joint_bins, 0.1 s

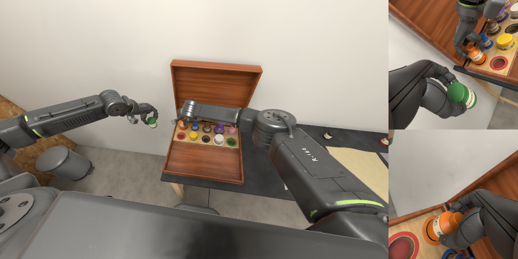R joints 72 -1 -100 66 -134 48 -125, 560 136 916, 0 0 -100, 86 51 0, 34, tips 13 13 104, 20 61 106, 5 59 105, -8 36 47, -18 35 43. L joints 60 74 -77 115 66 -44 17, 486 272 992, 0 0 -100, -87 50 0, 31, tips 13 -17 104, 20 -61 105, 5 -60 105, -8 -36 47, -18 -35 43. Torso joints 820. Base. Head 8 55. Camera 126 13 1479, 56 8 -82, 14 -99 0

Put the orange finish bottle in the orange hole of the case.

128 128 128 127 128 127 128 62 128 128 128 128 128 128 128 128 128 128 128 128 128 128 128 128 128 128 128 128 128 128 53 128 128 128 128 128 128 128 128 128 128 128 128 128 128 128 128 128 128 128 128 128
